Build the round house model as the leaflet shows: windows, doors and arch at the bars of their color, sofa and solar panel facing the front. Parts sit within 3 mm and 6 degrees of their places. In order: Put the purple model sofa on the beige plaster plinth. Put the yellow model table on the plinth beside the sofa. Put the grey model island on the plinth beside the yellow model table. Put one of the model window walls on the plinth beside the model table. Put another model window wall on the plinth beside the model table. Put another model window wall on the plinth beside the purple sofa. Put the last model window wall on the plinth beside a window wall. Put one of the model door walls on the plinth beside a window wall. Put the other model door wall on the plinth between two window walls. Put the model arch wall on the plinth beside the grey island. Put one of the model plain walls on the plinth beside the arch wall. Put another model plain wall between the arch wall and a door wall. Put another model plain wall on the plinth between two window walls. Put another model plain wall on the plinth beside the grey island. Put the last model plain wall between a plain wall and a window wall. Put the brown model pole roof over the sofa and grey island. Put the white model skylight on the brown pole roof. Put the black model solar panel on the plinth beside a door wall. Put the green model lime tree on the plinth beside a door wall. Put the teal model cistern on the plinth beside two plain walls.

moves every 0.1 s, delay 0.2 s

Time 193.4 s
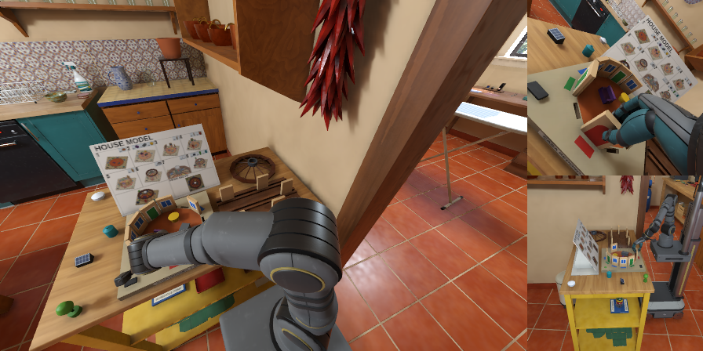C539 R430631317499600504452496588013t512529605i518555606m504554606e514550279

R536481525500501500500
R548489533
R553495537499501500500e533500487
R555500538499501500500
R555502538
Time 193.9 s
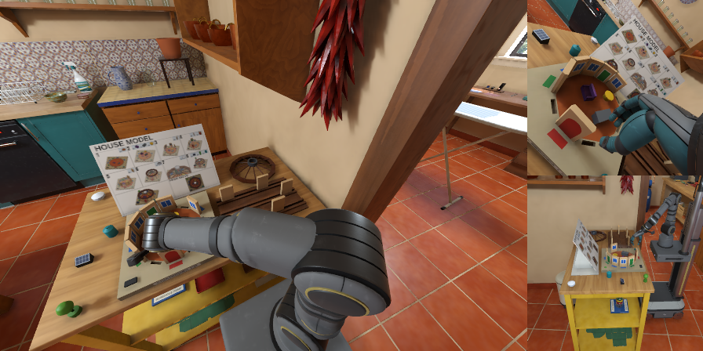C539 R443621326499600504453496588028t512519604i518560605m504560605e528549272

R556503538
R555503538500501500500
R551502535
R545502531500502499500
R532501522500501499500
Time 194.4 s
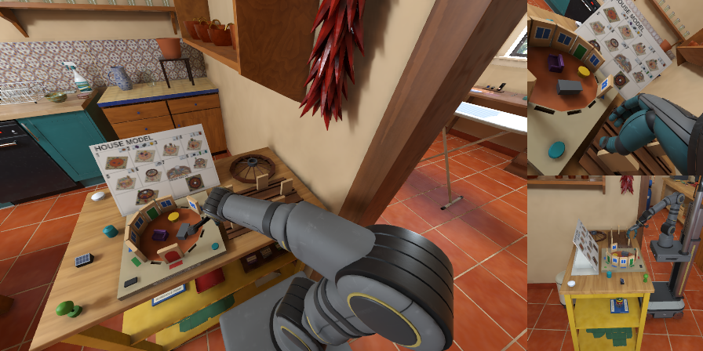C539 R468622343498600503454497589028t512519604i518560605m504560605e538550269

R520501514
R509501507
hold
hold
hold
